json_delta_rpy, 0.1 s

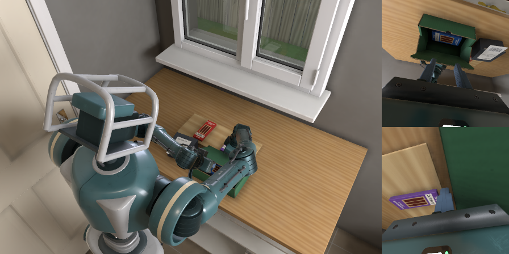R 583 -61 824, 0 27 -96, -100 -1 0, 0. L 377 -78 1009, 61 1 -79, -1 100 1, 45. Base. Camera -254 -514 2021, 54 43 -72, 59 -81 -5

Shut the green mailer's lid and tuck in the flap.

{"left": {"position": {"x": 5.9, "y": 0.2, "z": -3.5}}}
